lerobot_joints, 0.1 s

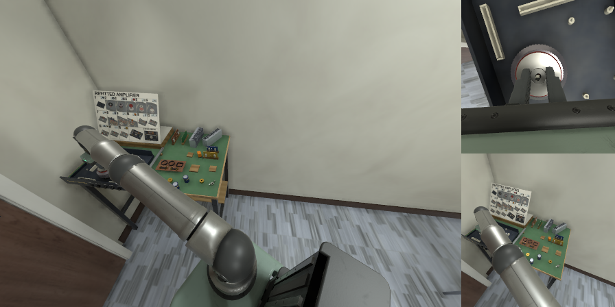R joints -6 69 -13 31 20 63 158, 835 60 83, 30 11 -95, 33 -94 0, 21. Torso joints 474. Camera -18 85 687, 43 -57 -70, -80 -60 0
{"j1.pos": -6.3, "j2.pos": 69.4, "j3.pos": -13.2, "j4.pos": 31.4, "j5.pos": 19.6, "j6.pos": 62.7, "j7.pos": 157.8, "grip.pos": 19, "t1.pos": 474.5}

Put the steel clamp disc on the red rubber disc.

{"j1.pos": -6.3, "j2.pos": 69.4, "j3.pos": -13.2, "j4.pos": 31.4, "j5.pos": 19.6, "j6.pos": 62.7, "j7.pos": 157.8, "grip.pos": 32, "t1.pos": 474.4}
